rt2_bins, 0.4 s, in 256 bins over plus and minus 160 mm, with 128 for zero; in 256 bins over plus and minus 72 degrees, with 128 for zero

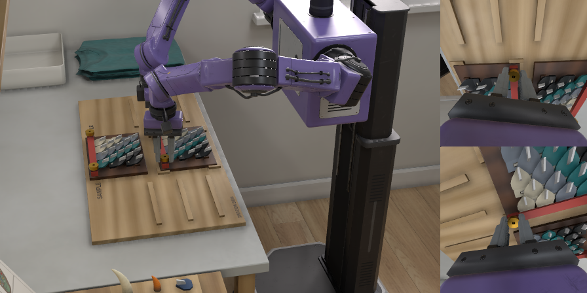R 484 -92 54, 0 0 -100, 13 99 0, 24. L 486 88 53, 0 0 -100, 97 -24 0, 23. Base. Camera 707 1709 1044, -19 -84 -51, -98 22 0

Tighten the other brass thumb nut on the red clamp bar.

0 128 128 128 128 128 43 254 128 128 128 128 128 43 255 128 128 128
